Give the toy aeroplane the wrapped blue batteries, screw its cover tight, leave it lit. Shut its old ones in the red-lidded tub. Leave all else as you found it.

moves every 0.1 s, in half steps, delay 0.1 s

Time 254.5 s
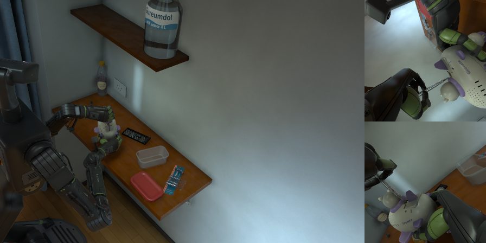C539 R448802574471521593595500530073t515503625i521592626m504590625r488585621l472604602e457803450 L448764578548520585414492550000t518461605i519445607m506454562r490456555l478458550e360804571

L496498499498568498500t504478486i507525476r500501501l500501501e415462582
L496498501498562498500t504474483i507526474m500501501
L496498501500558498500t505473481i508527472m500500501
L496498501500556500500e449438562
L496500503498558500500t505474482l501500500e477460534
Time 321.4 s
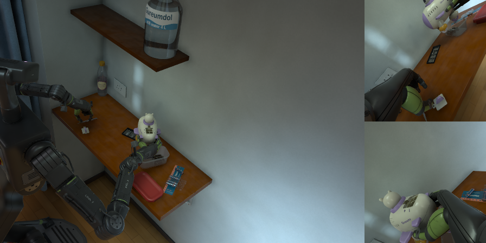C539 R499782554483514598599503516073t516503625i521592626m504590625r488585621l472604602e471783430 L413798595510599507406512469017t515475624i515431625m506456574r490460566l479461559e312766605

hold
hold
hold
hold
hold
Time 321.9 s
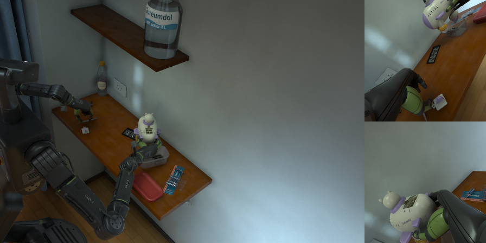C539 R499782554483514598599503516073t515503625i521592626m504590625r488585621l472604602e471783430 L413798595510599507406512469017t515475624i515431625m506456574r490460566l479461559e312766605

hold
hold
R519476467502506500500
R542458433502514502500e495474450
R551450420504518501500e491468441
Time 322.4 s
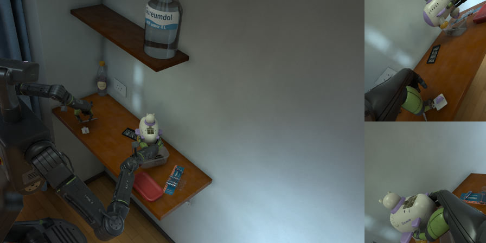C539 R503779550487513598599503513073t515503625i521592626m504590625r488585621l472604602e471782428 L413798595510599507406512469017t515475624i515431625m506456574r490460566l479461559e312766605

R546454426504516501500e486476449
R530468455e488488472
Re495500493
R500496500500502500500
hold
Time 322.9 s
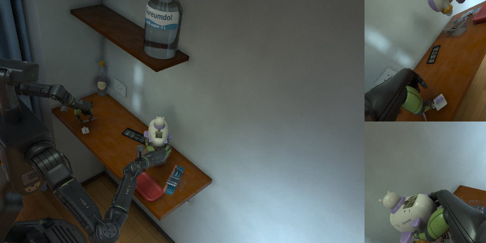C539 R511772538495512599600503504073t515503625i521592626m504590625r488585621l472604602e469777417 L413798595510599508406512469017t515475624i515431625m506456574r490460566l479461559e312766605

hold
hold
hold
hold
hold
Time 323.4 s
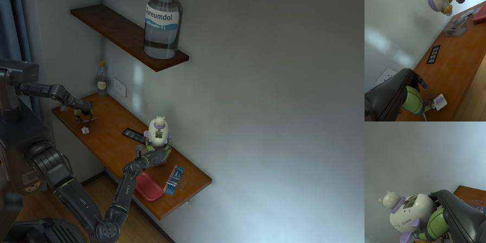C539 R511772538496512599600504504073t515503625i521592626m504590625r488585621l472604602e469777417 L413798595510599508406512469017t515475624i515431625m506456574r490460566l479461559e312767605

hold
B500499500
B500495500
B501488500
R499498496502500500500 B502479500
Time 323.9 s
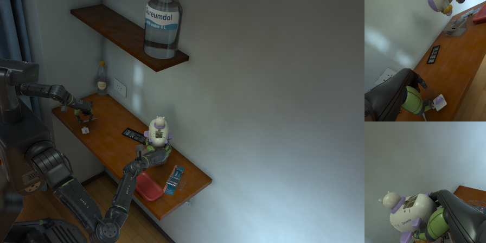C539 R511771537496512599600503504073t515503625i521592626m504590625r488585621l472604602e470777417 L413798594511599507406512469017t515475624i515431625m506456574r490460566l479461559e312767605

B503470500
B504462500
B504455500
B504449499
B505445499
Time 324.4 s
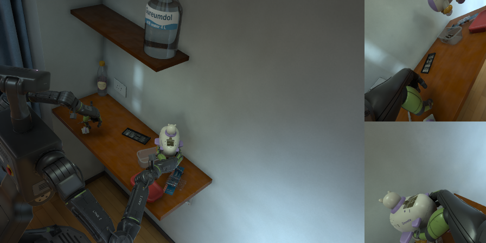C539 R527772524496512599600503504073t515503625i521592626m504590625r488585621l472604602e483777406 L429798581510599507406512469017t515475624i515431625m506456574r490460566l479461559e326767594

B506441500
B506438500
B506436500
B506435500
B506435500
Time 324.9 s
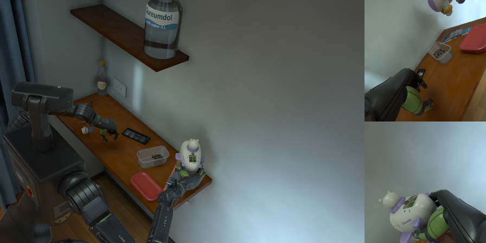C539 R552772503496511599600503503073t515503625i521592626m504590625r488585621l472604602e507777385 L454798560510599507406512469017t515475624i515431625m506456574r490460566l479461559e351767573

B506437499
B505440499
B505444500
B505448500
B505454500
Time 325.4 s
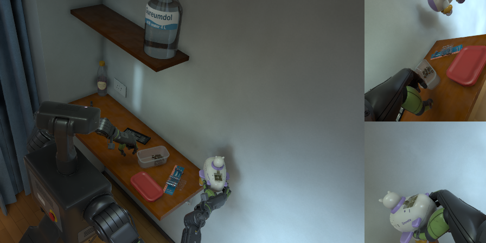C539 R578772481496511599600504503073t515503625i521592626m504590625r488585621l472604602e533777362 L480798538510599508406512469017t515475624i515431625m506456574r490460566l479461559e377767551

B504461500
B503468500
B502476499
B501485500
B500493500
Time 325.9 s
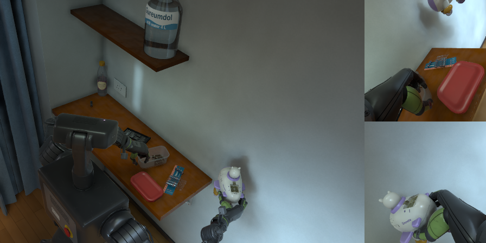C539 R592772469496511599600504503073t515503625i521592626m504590625r488585621l472604602e549777350 L494798526510599508406512469017t515475624i515431625m506456574r490460566l479461559e392766538

hold
hold
hold
hold
R500498498 L500498498
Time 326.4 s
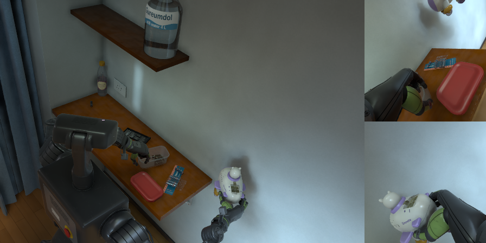C539 R592772469496511599600503503073t515503625i521592626m504590625r488585621l472604602e550777348 L494798526511599507406512469017t515475624i515431625m506456574r490460566l479461559e393767537

R498496498
hold
hold
hold
hold
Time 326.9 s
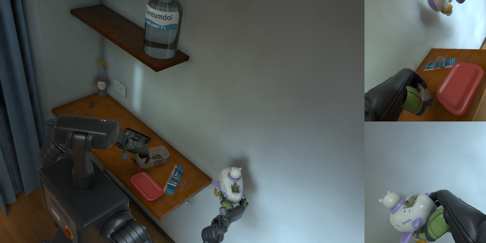C539 R592772469496511599600503503073t515503625i521592626m504590625r488585621l472604602e550777348 L494798526510599507406512469017t515475624i515431625m506456574r490460566l479461559e393767537

hold
R500522498 L539486492482482503500t500498500i500502500
R500546498 L582478484465466507500t500496500i500504500
R502558500 L603482472463460512500t501486497i502514497m500500498r500500498l500500498
R500552500 L602494468470460515500t500495499i500505499m500501500r499500500l501500500
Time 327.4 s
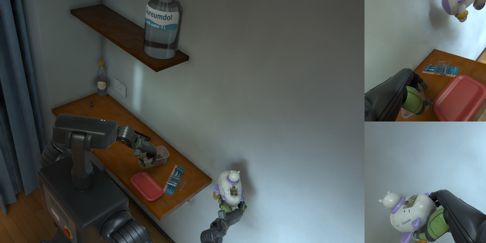C539 R592778468496511599600503503073t515503625i521592626m504590625r488585621l472604602e547781349 L505795524507599492412502453013t515473624i516433625m506456574r490460566l479461559e406771538

R497530496 L600502465480460517500t501485495i502515495m500500498r500500498l500500498
R495506497 L598506465491456518500t499507502i498493502m500500501r500500501l500500501
L597510473504450516500r500500501
L596516481516448512500m500500502
L588520491527448506500e614468448
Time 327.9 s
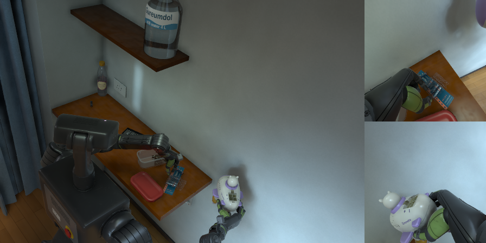C539 R592784468496512599600503503073t515503625i521592626m504590625r488585621l472604602e543786350 L533797516498599483440485421009t515470624i515436625m506456574r490460565l478461559e447774531

L573520501532450499500i500499500e592460454
L540510508524468496500
L511502504
hold
hold
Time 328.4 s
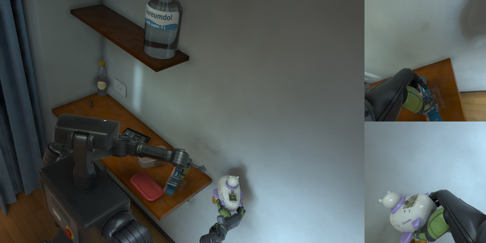C539 R592784468496512599600503503073t515503625i521592626m504590625r488585621l472604602e543786350 L546801516500600500466500406013t515473624i515434625m506456575r490460566l478461559e467767521

hold
Ri500463496m500480498
L496498501
L494498501
hold
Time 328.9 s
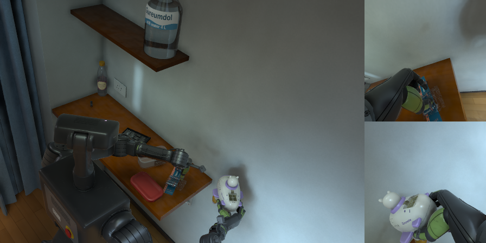C539 R592784468496512599600504503073t515503625i522592626m504590625r488585621l472604602e543786350 L546801516500600500465500406013t515473624i515434625m506456575r490460566l478461559e466767522

L496498501
hold
hold
L500526500t500501500i500498500
L502552502
L500560502i500499500
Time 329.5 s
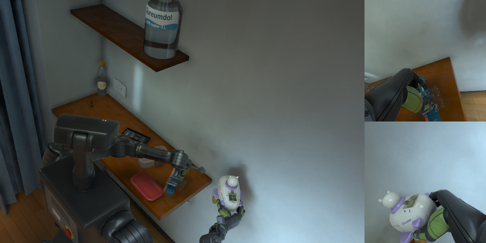C539 R592784468496512599600503503073t515503625i522592626m504590625r488585621l472604602e543786350 L546805516500600500465500406013t515473624i515433625m506456575r490460566l478461559e466769521

L500552502
L498540500502500500500
L498526500
L498522500
Rt507554487i499463495 L496520501
